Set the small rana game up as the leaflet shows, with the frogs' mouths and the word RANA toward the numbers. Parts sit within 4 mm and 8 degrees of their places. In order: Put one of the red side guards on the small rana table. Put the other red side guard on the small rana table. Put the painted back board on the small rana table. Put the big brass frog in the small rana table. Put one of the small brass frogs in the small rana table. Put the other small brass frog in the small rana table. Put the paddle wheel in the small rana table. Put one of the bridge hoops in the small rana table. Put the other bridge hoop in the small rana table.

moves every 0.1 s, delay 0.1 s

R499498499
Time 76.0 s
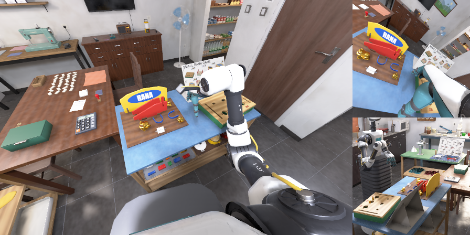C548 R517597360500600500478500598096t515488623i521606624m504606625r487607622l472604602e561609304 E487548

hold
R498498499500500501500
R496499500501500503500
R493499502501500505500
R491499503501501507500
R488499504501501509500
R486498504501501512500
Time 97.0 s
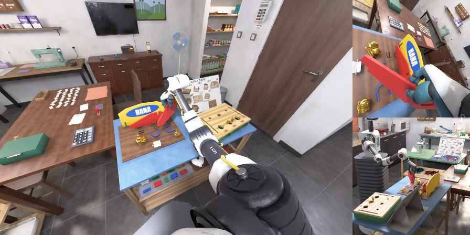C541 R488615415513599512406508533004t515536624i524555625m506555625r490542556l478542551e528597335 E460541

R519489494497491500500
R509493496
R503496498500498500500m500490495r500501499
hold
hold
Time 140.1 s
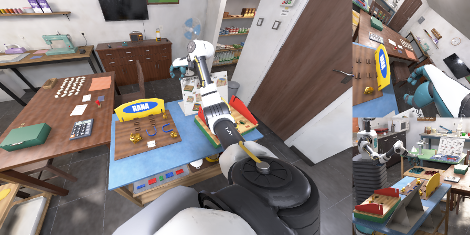C546 R499586424486596522411478540032t515523624i524570625m506570625r490540566l479539560e539584339 E466546

R499521498500500500500e501524502
R499521498e501523502
R500520498e501523502
R500522499e502524502
R500522499e502525503
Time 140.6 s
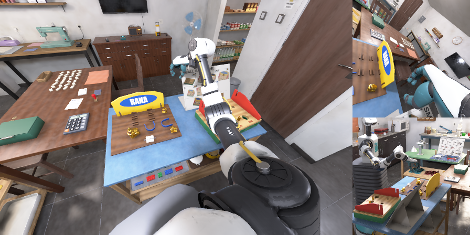C547 R501585422486596522411478540032t515523624i524570625m506570625r490540566l479539560e541584337 E466546

R500522498e502525503
R500520498e503525503
R500521498e503525503
R499520498e503525503
R500518498e503524504
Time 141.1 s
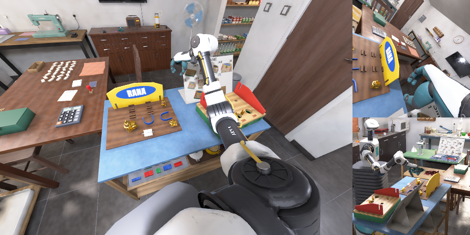C548 R503584419486596522411478540032t515523624i524570625m506570625r490540566l479539560e545585335 E466546

R500513498e502522505
R500507498e502514504
R500500498
hold
hold
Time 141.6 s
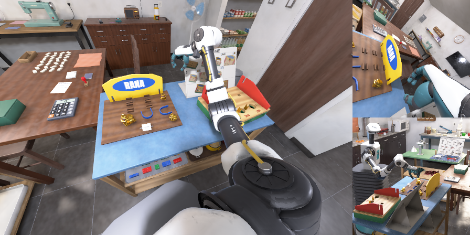C549 R505581417486596523411478540032t515523624i524570625m506570625r490540566l479539560e547584334 E466546

hold
hold
R489501500499503500500
R478501501499507500500
R461502502497512501500
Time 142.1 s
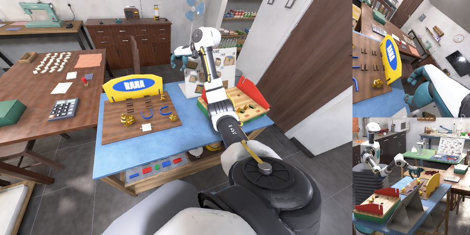C549 R501582417487597522413478544032t515523624i524570625m506570625r490540566l479539560e543585334 E466546

R450503502496516501500
R442503502496519501500
R440503501496520501500
R440503500496520502500
R441503498497520502500
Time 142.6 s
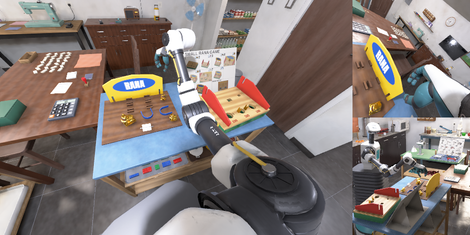C549 R476584419490598518430480569032t515523624i524570625m506570625r490540566l479539560e515586332 E466546

R441502497497520501500
R440502494498520501500
R441502492498520501500
R443503490499520501500
R451501490499517501500
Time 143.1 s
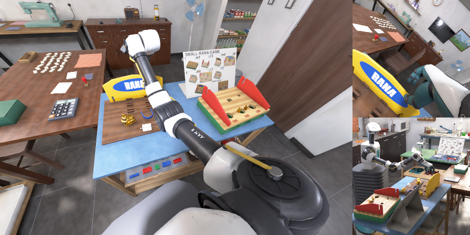C549 R448586417493599516457483589032t515523624i524570625m506570625r490540566l479539560e490579323 E466546

R461501490500514501500
R478504493
R491508496
R499507499500501500500
hold
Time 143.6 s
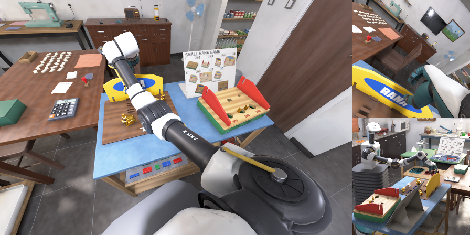C549 R438589414494599516469483593032t515523624i524570625m506570625r490540566l479539560e484576320 E466546

R500499499
hold
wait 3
R501499499
hold
hold
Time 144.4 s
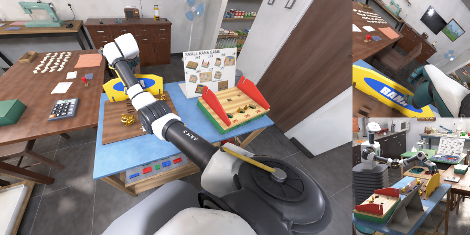C549 R438589415494599516469483594032t515523624i524570625m506570625r490540566l479539560e484576320 E466546

hold
R500508498
R500517499
R500526500
R499525501
R499522500
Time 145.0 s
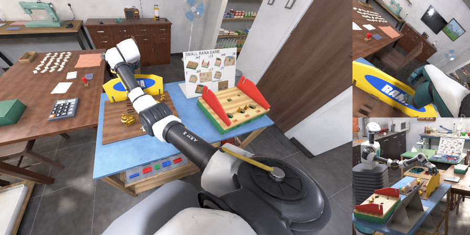C549 R438596415495599516469483594032t515523624i524570625m506570625r490540566l479539560e485580319 E466546

R499514500
R500506499
hold
R500498498501499500500
hold
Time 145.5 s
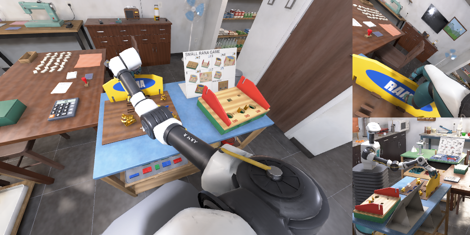C549 R438602416494599516469483594032t515523624i524570625m506570625r490540566l479539560e485582318 E466546

Rt500506500i500496500m500495500
hold
Rt500506500i500496500m500495500
Rt500505500i500496500m500495500
Rt500504500i500496500m500495500
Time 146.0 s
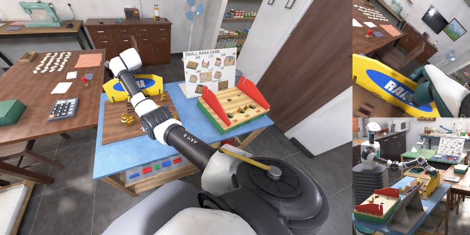C549 R438602416494598517468482593021t515529624i524566625m506565625r490540566l479539560e485582318 E466546

Rt500504500i500496500m500495500
Rt500504500i500496500m500494500
Rt500504500i500496500m500494500
Rt500505500i500496500m500494500
Rt500505500i500496500
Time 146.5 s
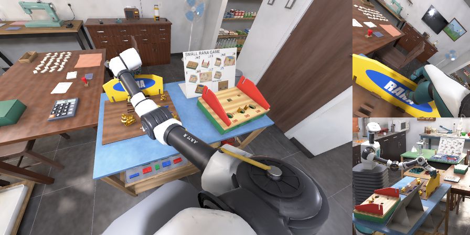C549 R438602416494598517468482593009t515535625i524560625m506557626r490540566l479539560e485582318 E466546

Rt500500499i500496500m500500499
Ri500495500
Rt500507498i500499499m500495498
Rt501516496i499496498m499491497r500500498l500500498
Rt502524493i498494497m499489496r500500497l501500497
